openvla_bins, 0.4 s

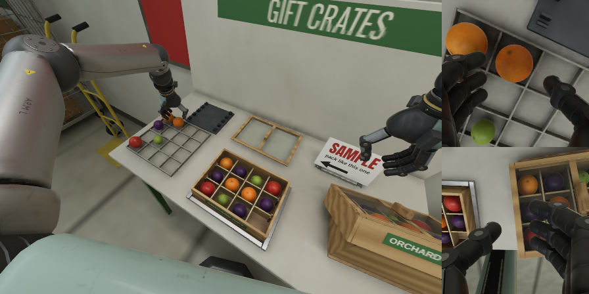R 381 31 406, 0 65 76, 89 34 -29, 30, tips 0 -24 144, 23 23 146, 0 23 146, -23 23 146. L -216 -154 811, 1 46 89, 97 21 -11, 62, tips 0 40 145, 23 -39 147, 0 -39 146, -23 -39 147. Base. Camera 609, 0 -64 -77

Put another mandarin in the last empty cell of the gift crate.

128 128 128 128 128 128 60 128 128 128 128 128 128 128 128 128 128 128 128 128 136 143 128 128 128 109 128 123 128 128 132 128 128 132 128 128 132 128 128 128 128
